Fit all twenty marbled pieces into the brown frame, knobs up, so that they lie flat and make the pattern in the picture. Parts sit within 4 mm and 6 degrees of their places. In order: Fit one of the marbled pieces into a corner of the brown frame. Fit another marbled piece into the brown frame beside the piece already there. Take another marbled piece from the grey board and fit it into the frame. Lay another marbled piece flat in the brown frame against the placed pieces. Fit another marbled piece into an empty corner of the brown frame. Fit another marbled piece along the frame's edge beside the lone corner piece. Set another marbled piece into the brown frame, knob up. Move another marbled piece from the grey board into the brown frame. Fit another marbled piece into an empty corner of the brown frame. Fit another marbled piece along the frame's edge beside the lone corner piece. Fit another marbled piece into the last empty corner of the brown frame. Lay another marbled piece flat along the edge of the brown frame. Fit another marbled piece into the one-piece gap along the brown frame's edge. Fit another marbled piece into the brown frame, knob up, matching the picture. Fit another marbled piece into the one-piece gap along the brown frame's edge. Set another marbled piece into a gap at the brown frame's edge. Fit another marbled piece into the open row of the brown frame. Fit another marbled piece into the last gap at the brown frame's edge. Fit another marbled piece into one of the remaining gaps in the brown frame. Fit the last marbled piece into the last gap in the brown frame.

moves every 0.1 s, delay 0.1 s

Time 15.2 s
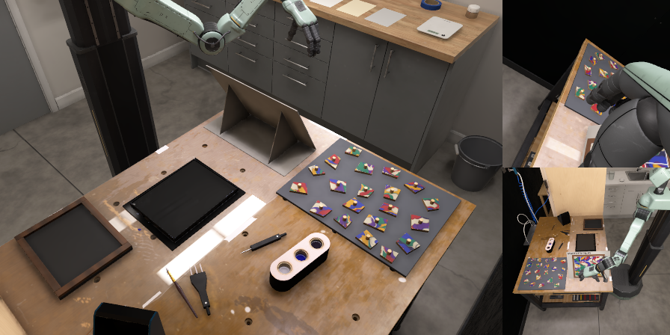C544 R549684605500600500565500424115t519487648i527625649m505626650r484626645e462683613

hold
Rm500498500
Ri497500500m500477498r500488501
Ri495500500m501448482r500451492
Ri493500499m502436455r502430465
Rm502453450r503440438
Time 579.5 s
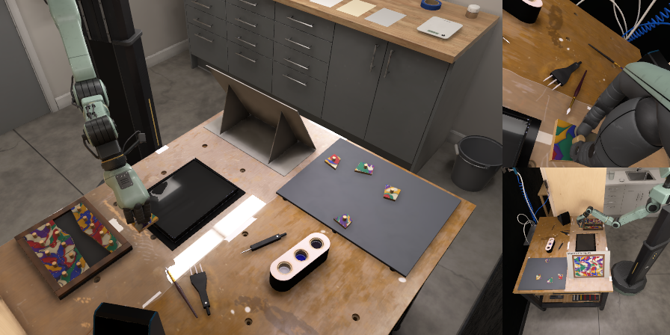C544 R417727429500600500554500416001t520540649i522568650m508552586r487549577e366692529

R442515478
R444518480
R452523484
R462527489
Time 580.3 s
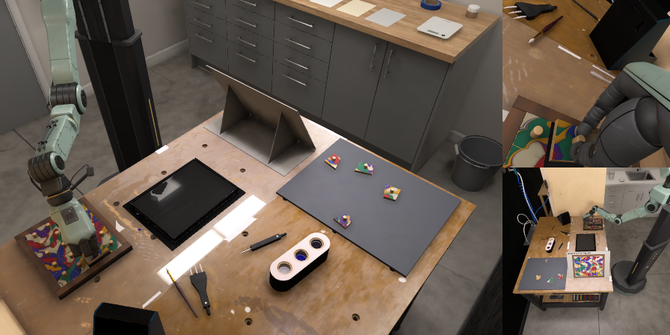C544 R387746418500600500554500416001t520540649i522568650m508552586r487549577e352693525

hold
R500500500
hold
hold
R501500500501501501500
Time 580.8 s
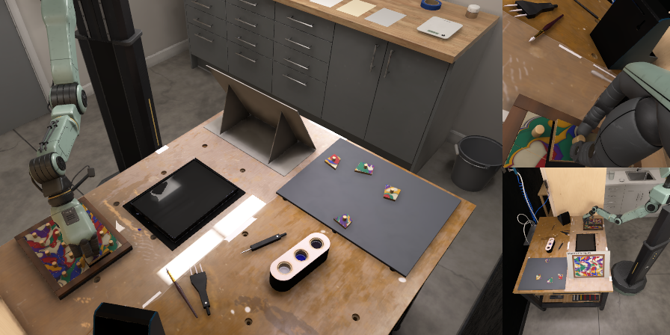C544 R387746418500600500554500416001t520540649i522568650m508552586r487549577e352693526

R501500499502501501500
R500504499
R499508500
R500508500
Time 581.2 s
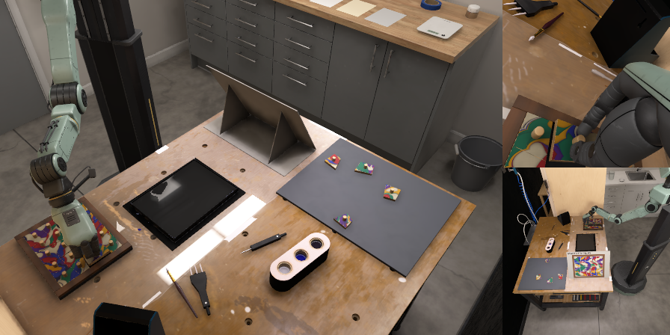C544 R387747418499600502554502416001t520540649i522568650m508552586r487549577e352692524

R501505499
R502502499
R501501500
Rt500503499i500499500
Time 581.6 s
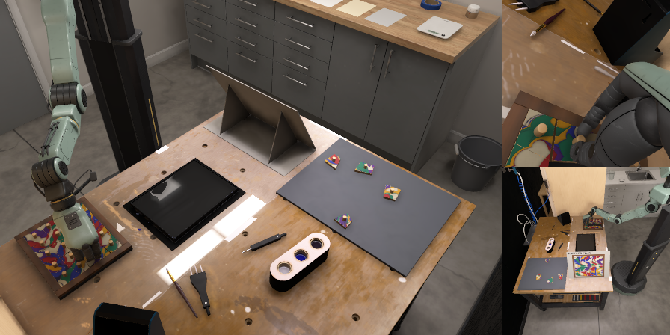C544 R388749418499600502554502416001t520540649i522568650m508552586r487549577e352691524

hold
hold
R500501500t500501500i500499500
Rt500499500i500500499
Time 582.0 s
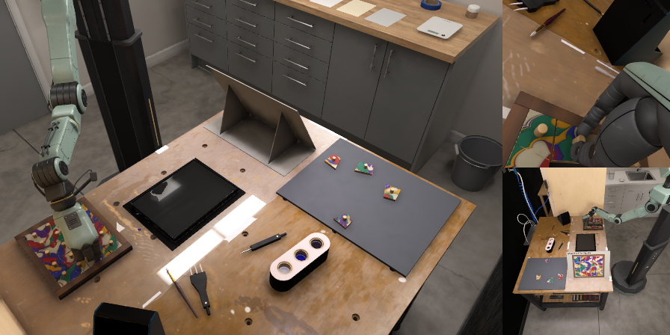C544 R388749418499600502554502416001t519540649i522568650m508552586r487549577e352691524

Ri500501500
Rt500499500
Ri500502500
R500500500t501498500
Rt500495500i499506500
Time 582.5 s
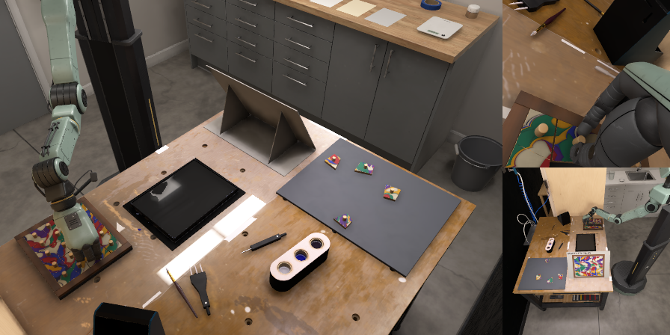C544 R388749418499600502554502416003t519539649i522569650m508552586r487549577e352691524

R500499500t500492500i498510500m500500502r500500501
R500491500i498510500r500500502
R501481501i499507500m500500502
R505474502t500499500m500500501r500500502
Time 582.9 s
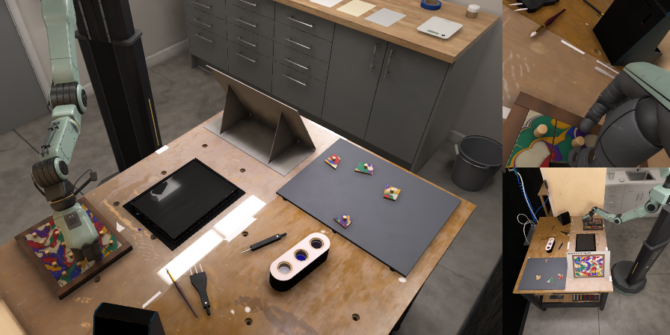C544 R388747418499600502554502416015t519531649i520579650m508552588r487549578e352692524

R513471504500499500500m500500501
R530473508500497500500
R545478512500496500500
R552483516500496500500
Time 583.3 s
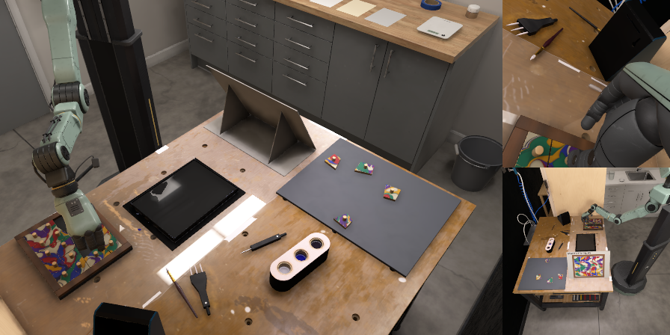C544 R397735420499600501556501417017t519530649i520581650m508552589r487549580e358691525

R554486518500496500500
R553488521500496500500
R552489523500496499500
R551492524500495499500
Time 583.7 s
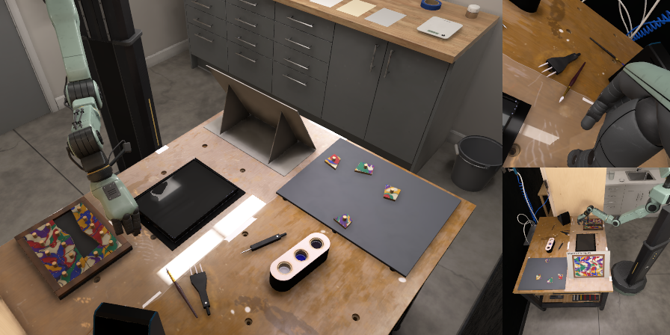C544 R421729429499600501561501421017t519531649i520581650m508552589r487549580e369690528

R551492526500495500500
R550493528500496500500
R549493530500496499500
R548494532500495499500
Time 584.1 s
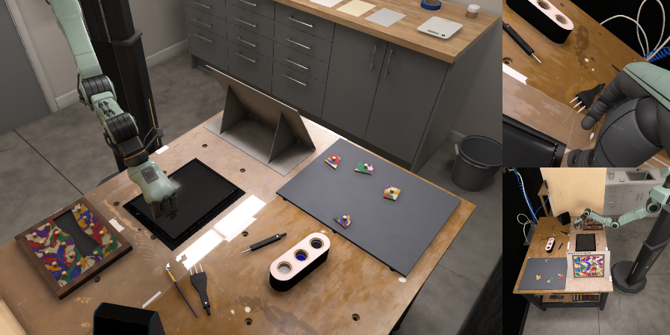C544 R444725441499600500566501425017t519531649i520581650m508552589r487549580e379689532

R545494532500495499500
R536496527
R525497519500498500500
R513498510
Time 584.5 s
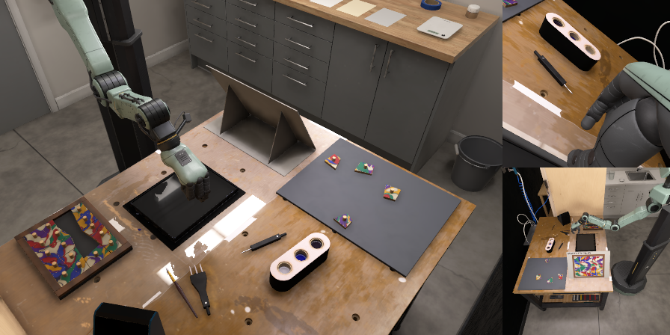C544 R462723454500600500570500429017t519531649i520581650m508552589r487549580e387689537

hold
R499500499500500499500
R499500499
hold
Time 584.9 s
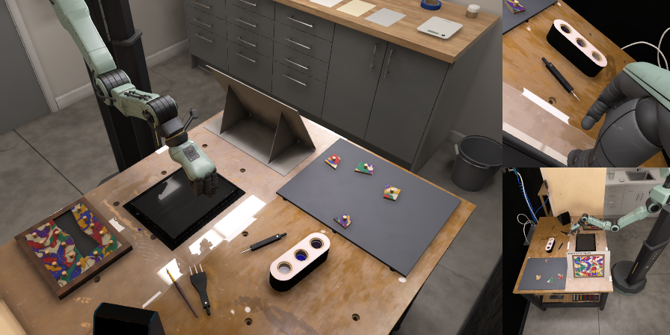C544 R464723455500600500571500429017t519531649i520581650m508552589r487549580e387689537

B497500498
B491500493
B483500488
B477500485
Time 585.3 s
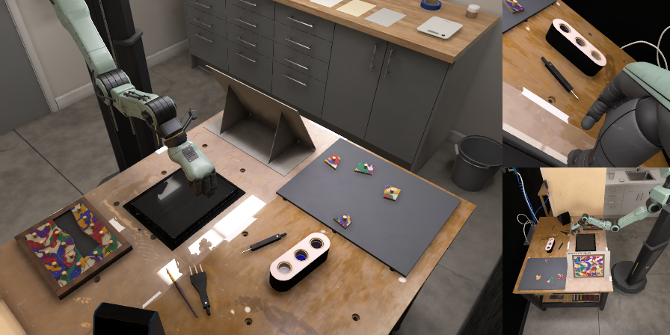C544 R463723455500600500570500428017t519531649i520581650m508552589r487549580e387689540

B471500481
B465501476
R499500500 B460501471
B455501470
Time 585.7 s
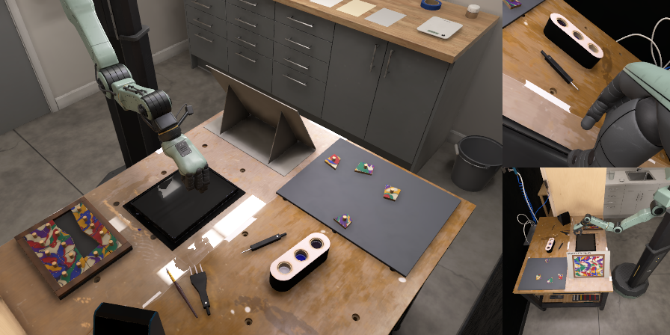C544 R456723461500600500565500424017t519531649i520581650m508552589r487549580e386689552

B451501467
B447502463
B443502460
B441502460
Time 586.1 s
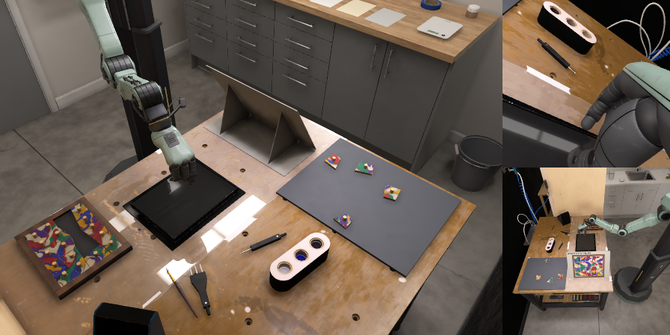C544 R446723472500600500556500417017t519531649i520581650m508552589r487549580e386689570

B439502458
R500500500 B438503457
B437503456
B437503458
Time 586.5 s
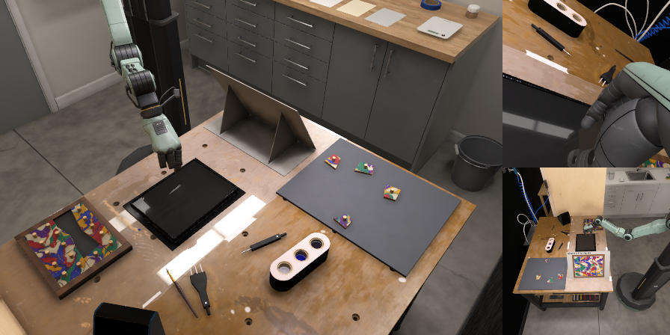C544 R436723485500600500544500410017t519531649i520581650m508552589r487549580e390689591

B439503459
B441502460
B443502462
B446502463
